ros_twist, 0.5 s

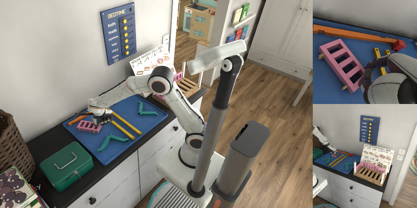R 617 214 41, -15 13 -98, 74 -64 -20, 0, tips 47 111 134, 41 156 172, 8 57 91, -14 54 84, -31 53 77. Base. Camera -237 675 1086, 49 -57 -67, -75 -66 2

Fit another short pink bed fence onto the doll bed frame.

twist: {linear: {x: -0.033, y: 0.027, z: 0.000}, angular: {x: 0.00, y: 0.00, z: 0.00}}
gripper: {position: 0.000}
thumb: {thumb_x: 0.000, thumb_y: 0.000, thumb_z: 0.000}
index: {index_x: 0.000, index_y: 0.000, index_z: 0.000}
middle: {middle_x: 0.000, middle_y: 0.000, middle_z: 0.000}
ring: {ring_x: 0.000, ring_y: 0.000, ring_z: 0.000}
little: {little_x: 0.000, little_y: 0.000, little_z: 0.000}
cmd_vel: {linear: {x: 0.000, y: 0.000}, angular: {z: 0.000}}
